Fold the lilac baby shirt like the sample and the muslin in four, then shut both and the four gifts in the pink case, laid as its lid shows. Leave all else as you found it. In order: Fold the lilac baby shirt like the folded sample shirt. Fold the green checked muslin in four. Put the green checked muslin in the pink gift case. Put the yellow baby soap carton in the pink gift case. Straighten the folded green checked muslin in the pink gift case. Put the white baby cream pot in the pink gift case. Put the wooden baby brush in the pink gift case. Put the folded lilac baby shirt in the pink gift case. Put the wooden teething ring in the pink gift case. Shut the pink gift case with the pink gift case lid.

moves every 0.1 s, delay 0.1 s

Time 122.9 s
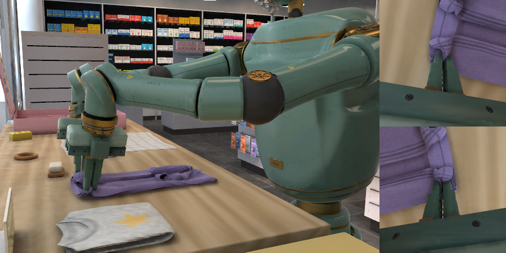C509 R438560463498597475410487459004e476508540 L448560443480597515590512543004e529511418

R505477502500501501500e495487509 L504477502
R506475502499501501500e495488509 L505475502499501501500
R507476503 L507476503
R510476504499500501500 L510476504499500501500
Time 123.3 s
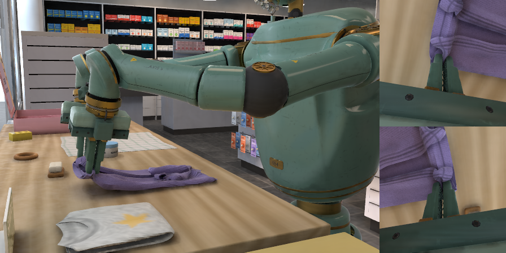C509 R441550464495597474409485461004e474502544 L450549444478597514590514542004e530506414

R513476506 L513477505499500501500
R516476507499500502500 L515476507499500502500
R519477507499501502500 L518477508500500502500
R520479508499501502500 L520480509500500502500
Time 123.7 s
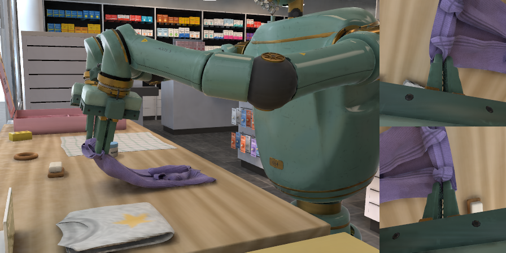C509 R446541466493596473409482461004e472499549 L455540446476596513589517542004e532503410

R521483508 L520483509499501502500
R521488508499500502500 L520488509499501502500
R520492509499501503500 L520492509499500502500
R521494509499501503500 L520494509499500503500
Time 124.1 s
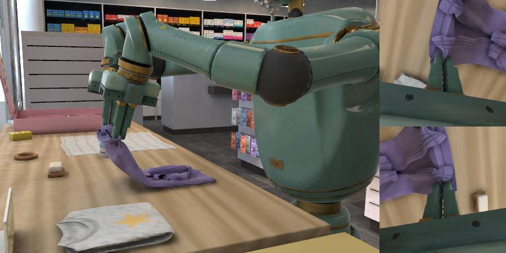C509 R454535470489595472410479463004e471495556 L463534450473595512589520542004e535501405

R521495508499501503500 L520495508498500503500
R518497507 L518496507498500503500
R515498506499500502500 L515497507499500503500
R512499505499500502500 L511499505
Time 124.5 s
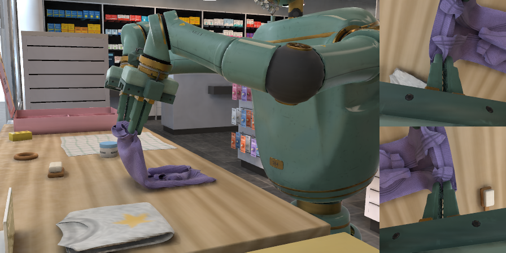C509 R462533474485594470410474464004e470494562 L471532454467594509587526541004e539500400

R509499504 L508500504499501501500
R505499502 L505500502
R502500501500500500500
hold
